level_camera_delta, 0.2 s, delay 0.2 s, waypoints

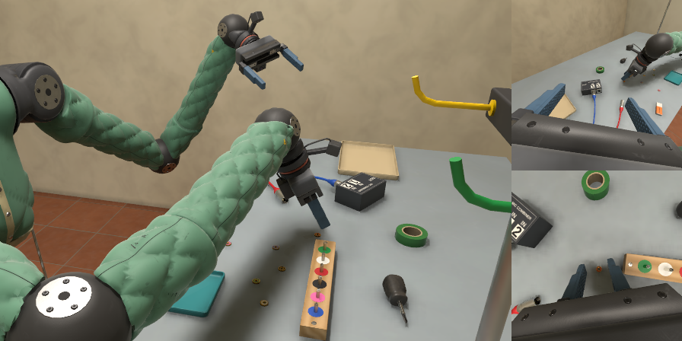R 142 456 813, 47 88 6, 13 0 -99, 39. L 68 239 1143, 60 41 -69, -80 28 -52, 110. Camera 1303, 1 40 92, 100 -2 0

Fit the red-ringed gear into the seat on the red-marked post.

R500504500501500500488 L499500500500500500500
